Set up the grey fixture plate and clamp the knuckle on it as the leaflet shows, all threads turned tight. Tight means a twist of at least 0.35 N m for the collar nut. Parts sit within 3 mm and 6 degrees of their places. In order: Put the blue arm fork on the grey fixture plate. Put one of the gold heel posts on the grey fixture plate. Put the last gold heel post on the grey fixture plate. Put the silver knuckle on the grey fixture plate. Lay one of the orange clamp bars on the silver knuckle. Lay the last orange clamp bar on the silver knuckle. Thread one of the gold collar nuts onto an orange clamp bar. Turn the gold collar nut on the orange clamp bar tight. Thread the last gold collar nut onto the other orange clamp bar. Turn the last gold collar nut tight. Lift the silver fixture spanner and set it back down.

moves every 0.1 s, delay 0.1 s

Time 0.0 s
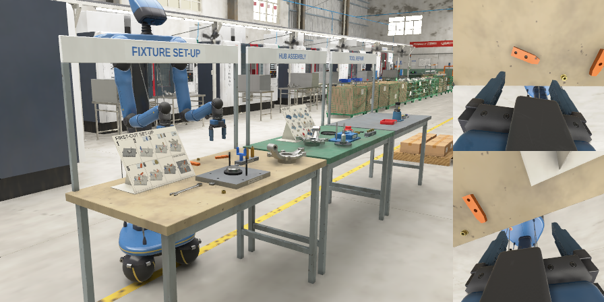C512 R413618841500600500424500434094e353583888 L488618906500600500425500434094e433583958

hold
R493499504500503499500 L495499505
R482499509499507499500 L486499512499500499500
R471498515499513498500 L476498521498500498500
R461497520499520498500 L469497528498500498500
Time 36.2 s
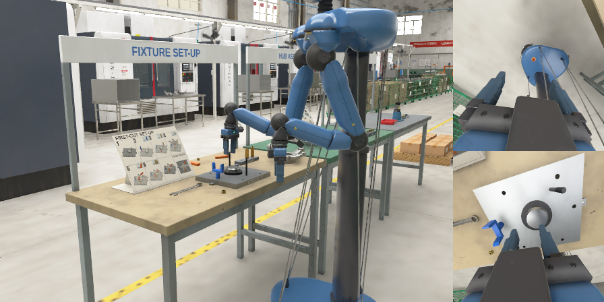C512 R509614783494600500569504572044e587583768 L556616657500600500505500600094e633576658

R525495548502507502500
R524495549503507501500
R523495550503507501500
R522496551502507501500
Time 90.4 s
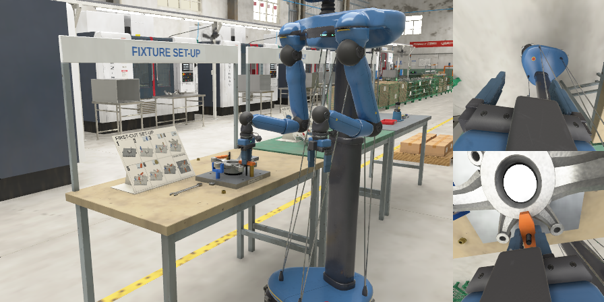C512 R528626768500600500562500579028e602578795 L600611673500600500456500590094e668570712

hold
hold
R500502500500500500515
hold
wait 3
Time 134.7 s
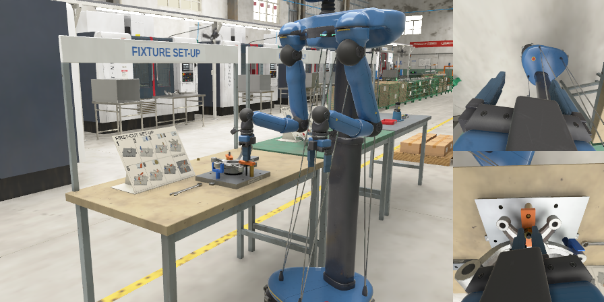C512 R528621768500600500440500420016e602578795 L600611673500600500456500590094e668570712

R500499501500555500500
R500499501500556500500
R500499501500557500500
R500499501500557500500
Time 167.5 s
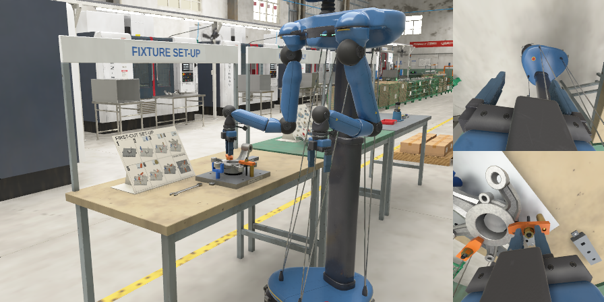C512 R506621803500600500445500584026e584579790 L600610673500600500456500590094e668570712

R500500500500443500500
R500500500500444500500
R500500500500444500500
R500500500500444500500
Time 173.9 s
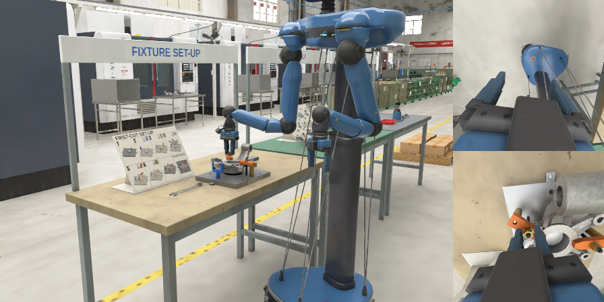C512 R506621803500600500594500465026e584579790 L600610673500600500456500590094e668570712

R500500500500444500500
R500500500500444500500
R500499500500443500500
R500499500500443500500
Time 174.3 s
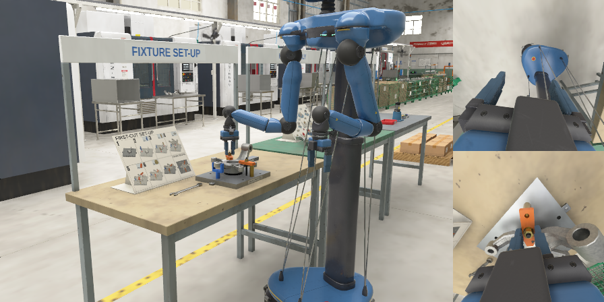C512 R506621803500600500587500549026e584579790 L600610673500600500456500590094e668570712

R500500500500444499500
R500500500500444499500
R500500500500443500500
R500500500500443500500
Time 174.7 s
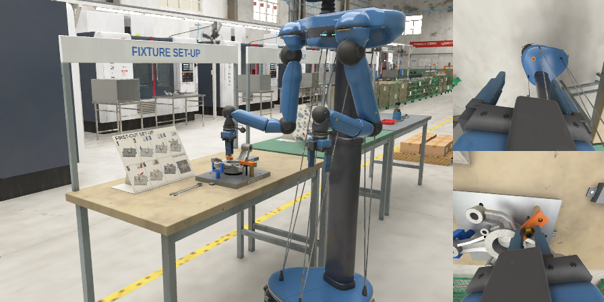C512 R506621803500600500518500598026e584579790 L600610673500600500456500590094e668570712

R500500500500444500500
R500499500500444500500
R500500500500444500500
R500500500500443500500
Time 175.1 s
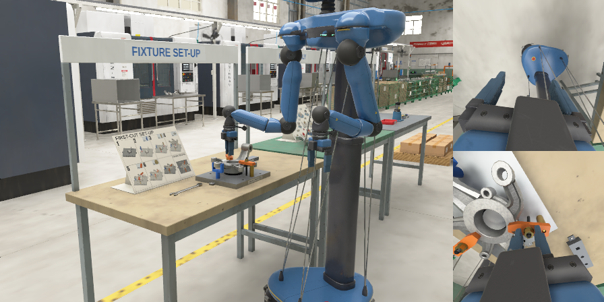C512 R506621803500600500437500577026e583579790 L600610673500600500456500590094e668570712

R500500500500443500500
R500499500500444500500
R500500500500444500500
R500500500500443500500
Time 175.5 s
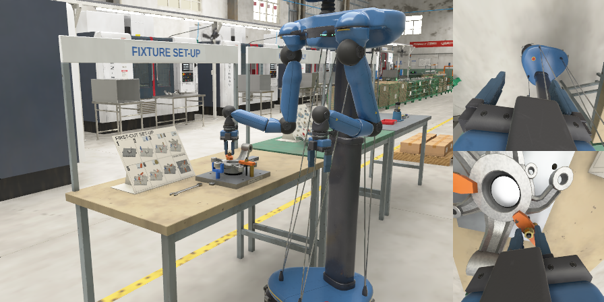C512 R506621803500600500400500501026e583579790 L600610673500600500456500590094e668570712

R501500500500444500500
R501499500500461500500
R500500500500484500500
hold
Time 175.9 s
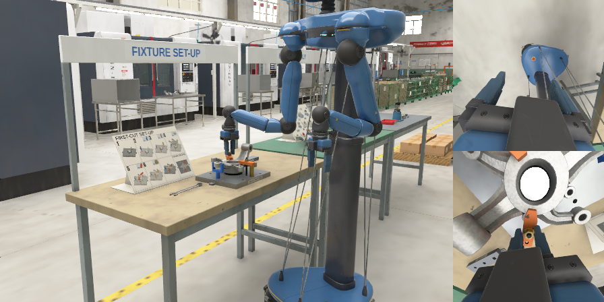C512 R507621803500600500415500447026e583579790 L600610673500600500456500590094e668570712

hold
R500499500500500500474
hold
hold
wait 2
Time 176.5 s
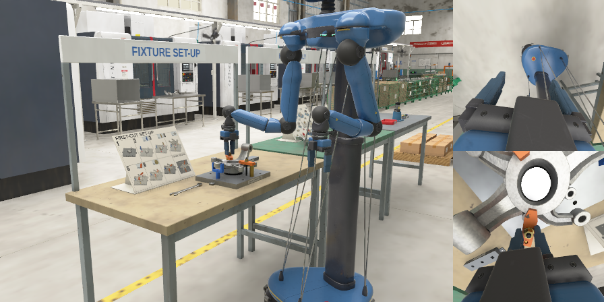C512 R506621803500600500416500446017e583579790 L600610673500600500456500590094e668570712

hold
R500500500500501500500
R500500500500518500500
R500500500500541500500
R500500500500553500500
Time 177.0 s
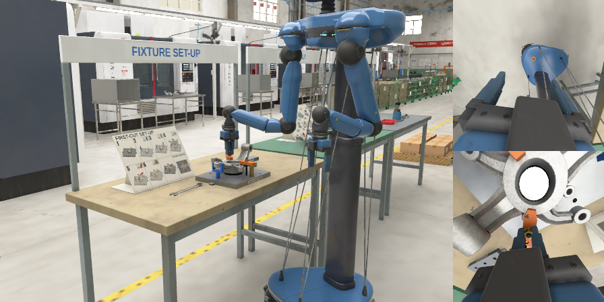C512 R506621803500600500406500465016e583579790 L600610673500600500456500590094e668570712

R500500500500556500500
R500500500500556500500
R501500500500556500500
R501500500500557500500
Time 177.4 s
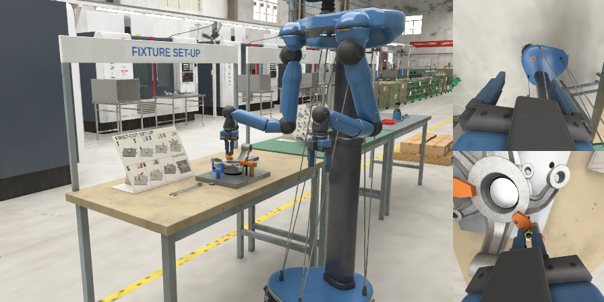C512 R506621803500600500412500548016e583579790 L600610673500600500456500590094e668570712

R501500500500557500500
R501500500500556500500
R501500500500556500500
R501500500500557500500
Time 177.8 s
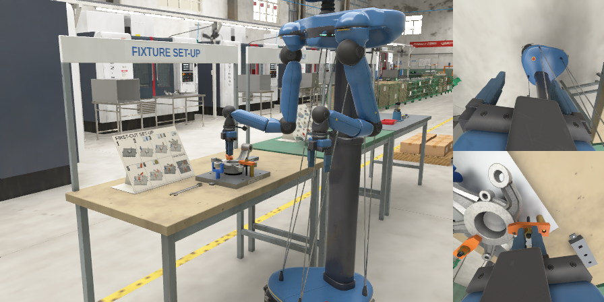C512 R506621803500600500480500598016e584579790 L600610673500600500456500590094e668570712

R501500500500557500500
R501500499500557500500
R501500499500557500500
R501500499500556500500
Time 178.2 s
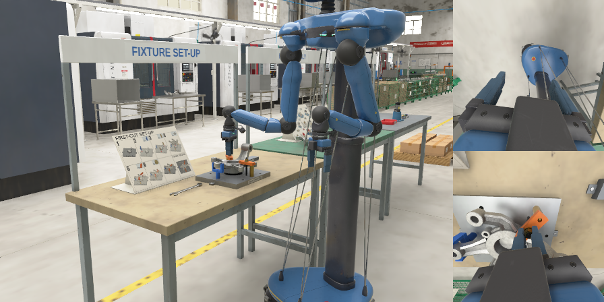C512 R506621803500600500563500578016e584579790 L600610673500600500456500590094e668570712

R501500499500556500500
R501500499500556500500
R501500499500556500500
R501500499500557500500
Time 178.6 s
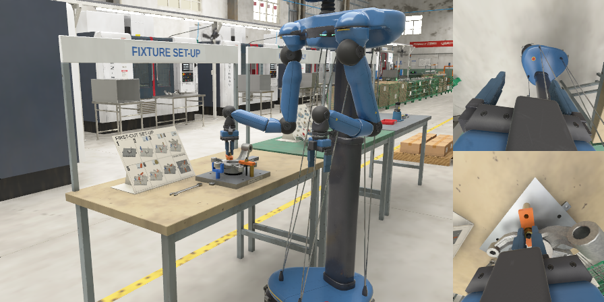C512 R506621803500600500600500503016e584579790 L600610673500600500456500590094e668570712

R501500499500557500500
R500500499500557500500
R500500499500556500500
R500500499500556500500
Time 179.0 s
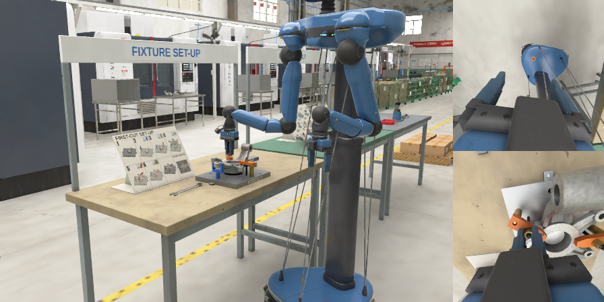C512 R506621803500600500566500425016e583579790 L600610673500600500456500590094e668570712

R500500499500556500500
R500500499500539500500
R500500499500516500500
hold
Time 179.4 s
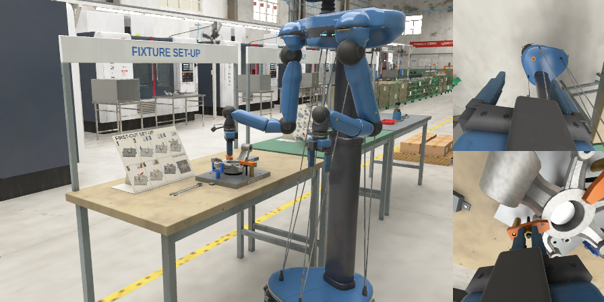C512 R506621803500600500505500400016e583579790 L600610673500600500456500590094e668570712

hold
R500500499500499500510
hold
hold
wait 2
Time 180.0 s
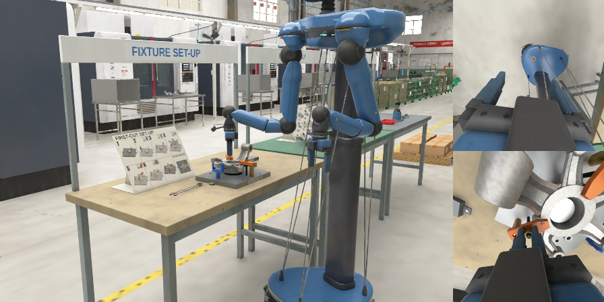C512 R507621803500600500504500400023e583579790 L600610673500600500456500590094e668570712

hold
R500500501500493500500
R500500501500471500500
R500499500500452500500
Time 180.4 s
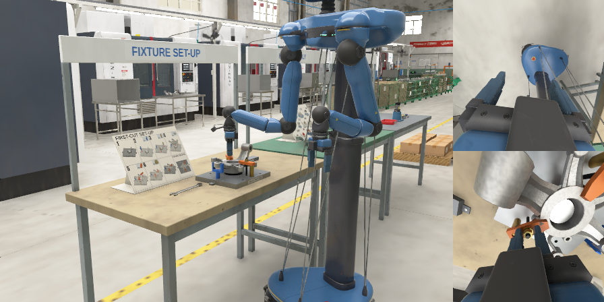C512 R507622803500600500515500401026e583579790 L600610673500600500456500590094e668570712

R500499500500445500500
R500500500500443500500
R500500500500443500500
R500500500500444500500
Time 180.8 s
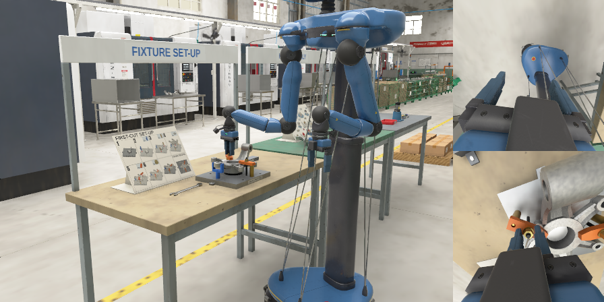C512 R506621803500600500577500437026e584579790 L600610673500600500456500590094e668570712

R500500500500444500500
R500500500500443500500
R500500500500443500500
R500499500500444499500
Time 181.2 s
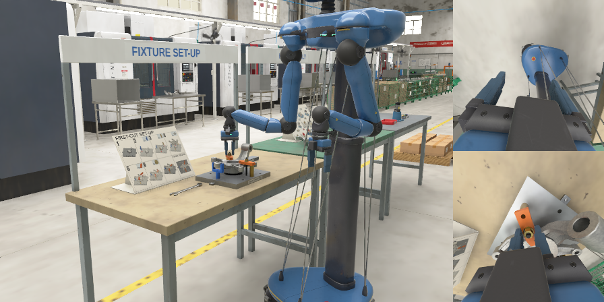C512 R506622803500600501598500519026e584579790 L600610673500600500456500590094e668570712

R500499500500444499500
R500500500500443500500
R500500500500443500500
R500500500500444500500
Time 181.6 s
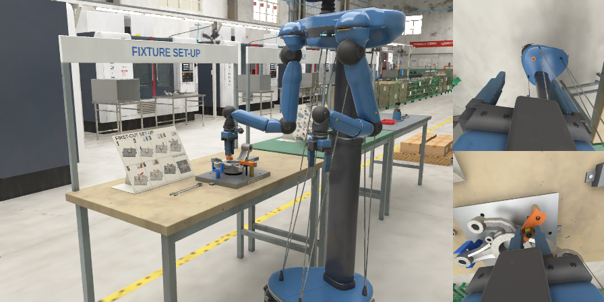C512 R506621803500600500539500592026e584579790 L600610673500600500456500590094e668570712

R500500500500444500500
R500500500500444499500
R500500500500443499500
R500500500500443500500
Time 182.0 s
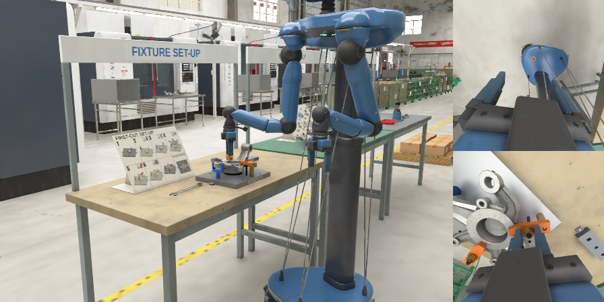C512 R506621803500600500455500589026e583579790 L600610673500600500456500590094e668570712

R500499500500443500500
R500499500500444500500
R500500500500444500500
R501500500500443500500
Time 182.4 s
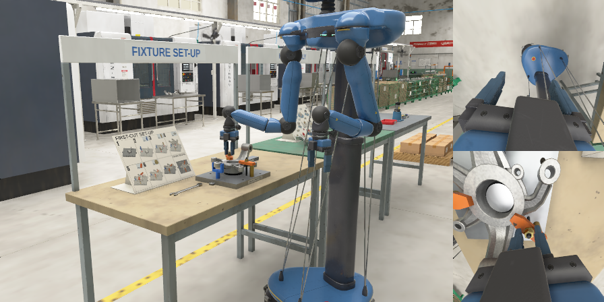C512 R506621803500600500403500523026e583579790 L600610673500600500456500590094e668570712

R501500500500443500500
R500500500500451500500
R500500500500473500500
R500499500500492500500
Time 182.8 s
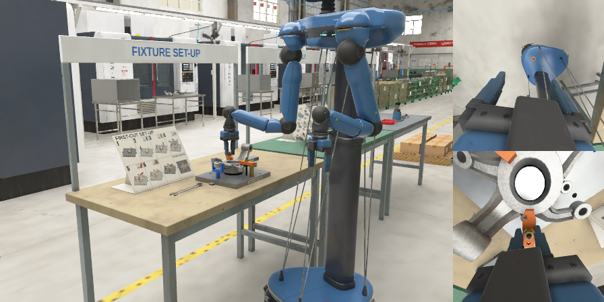C512 R507622803500600500414500449026e584579790 L600610673500600500456500590094e668570712

hold
hold
R500500500500500500474
hold
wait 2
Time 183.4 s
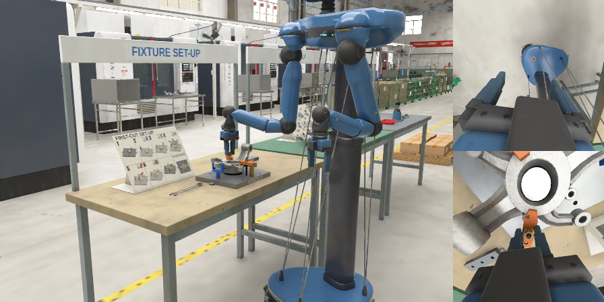C512 R507621803500600500416500446026e584579790 L600610673500600500456500590094e668570712

hold
hold
R500500500500507500500
R500500500500529500500
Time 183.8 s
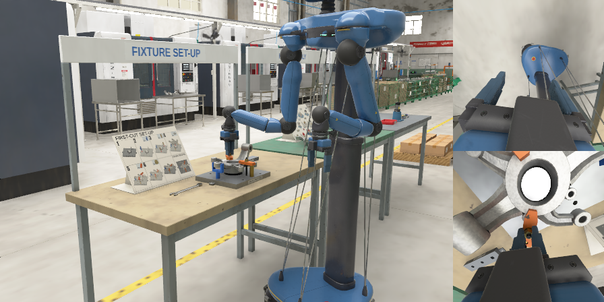C512 R507621803500600500413500450016e584579790 L600610673500600500456500590094e668570712

R500500500500549500500
R500500500500555500500
R500500501500556500500
R501500501500557500500
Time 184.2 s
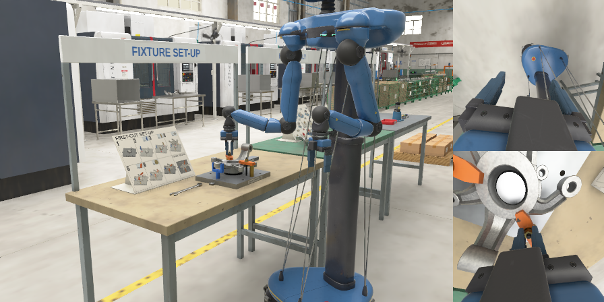C512 R506621803500600500404500527016e583579790 L600610673500600500456500590094e668570712

R501500500500557500500
R501500500500557500500
R501500500500557500500
R501500500500556500500
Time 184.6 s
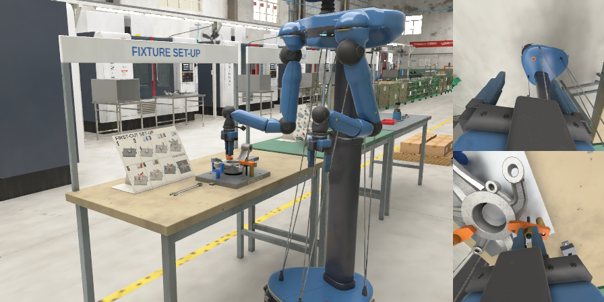C512 R506622803500600500460500592016e583579790 L600610673500600500456500590094e668570712

R501500500500556500500
R502500500501557500500
R502500500501557500500
R502500499500556500500
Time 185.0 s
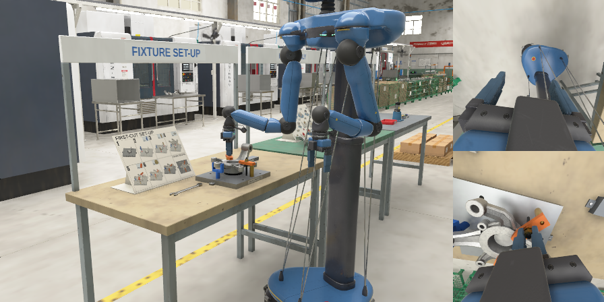C512 R506622803500600500544500590016e584579790 L600610673500600500456500590094e668570712

R501500499500556500500
R501500499500557500500
R501500499500556500500
R501500499500556500500
